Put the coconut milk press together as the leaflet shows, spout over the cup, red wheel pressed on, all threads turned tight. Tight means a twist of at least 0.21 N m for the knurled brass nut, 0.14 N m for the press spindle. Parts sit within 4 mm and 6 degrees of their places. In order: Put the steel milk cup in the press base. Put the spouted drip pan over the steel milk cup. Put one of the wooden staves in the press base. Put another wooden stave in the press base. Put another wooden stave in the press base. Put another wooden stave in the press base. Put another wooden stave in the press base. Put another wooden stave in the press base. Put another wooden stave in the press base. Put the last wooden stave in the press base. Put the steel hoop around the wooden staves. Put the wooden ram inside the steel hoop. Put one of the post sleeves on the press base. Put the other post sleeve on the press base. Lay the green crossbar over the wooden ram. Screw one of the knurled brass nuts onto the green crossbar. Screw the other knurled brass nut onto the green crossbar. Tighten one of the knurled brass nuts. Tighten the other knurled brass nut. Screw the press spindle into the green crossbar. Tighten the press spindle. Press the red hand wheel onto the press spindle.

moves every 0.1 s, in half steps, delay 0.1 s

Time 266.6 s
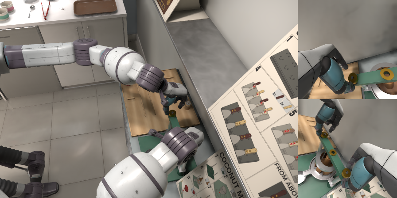C549 R541699361501600501567499574022t521528653i523588654m509555593e437665272 L533699413502600500414501449028t519478653i522412655m509446593e429675479

L491500459t502498500
L512498454t504502500
L513498470
L506502493
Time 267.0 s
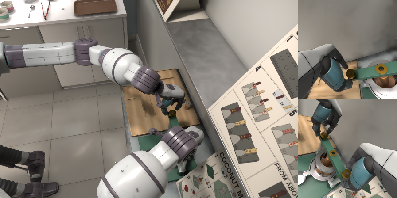C549 R541699361501600501567499574022t521528653i523588654m509555593e437665272 L531699408502600499414501449020t519470653i522412655m509446593e430675477

hold
L499500504
hold
hold
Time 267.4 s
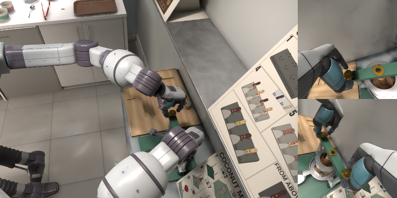C549 R541699361501600501567499574022t521528653i523588654m509555593e437665272 L531699408502600500414501449022t521472653i522412655m509446593e430675476

hold
hold
L498500500
hold
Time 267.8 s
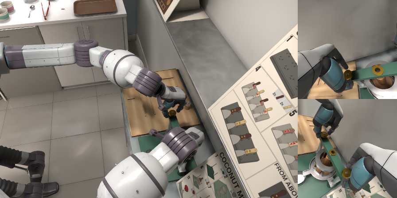C549 R541700360501600501567499574022t521528653i523588654m509555593e437665272 L531699407502600500414501449022t521472653i522412655m509446593e430675476

hold
R500500502t500501500 L500502502t501499500i500501500
R500502502t500505500i500497500 L501502506502500502500t501496500i501504500
L501502506i500504500
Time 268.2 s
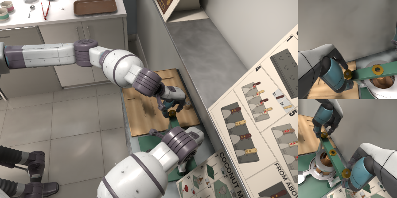C549 R541699361501600501567499574022t521528653i523588654m509555593e437665272 L531699407502600500414501449022t521472653i522412655m509446593e430675476

R500502502t500504500i500496500 L499502504i500504500
R500502500t500503500i500496500 Lt500497500i500504500
Rt500499500 Li501504500
Ri501496500 Lt500497500i500499500
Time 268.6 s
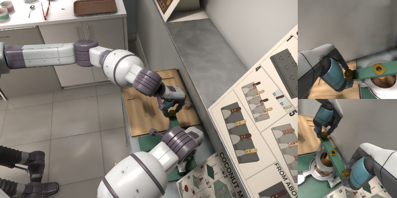C549 R541700361501600501567499574015t522533653i523583654m509555593e437665272 L531700408501600500414501449016t522468653i523417655m509446593e430675476

Rt500504499 Li500504499
Rt501515497i502487497m500500497 Lt501489498i502512497m500500497
R500500500500502500500t502524493i503478492m500499496 L500500498500502500500t501481495i503521494m500501496
R500500500500516500500t502525492i503476491m500500496 L500500498500516500500t502478493i504523493m500501496
R500500500500530500500t502526492i504475492m500500496e490486488 L500500498500530500500t503476493i504524493m500500496
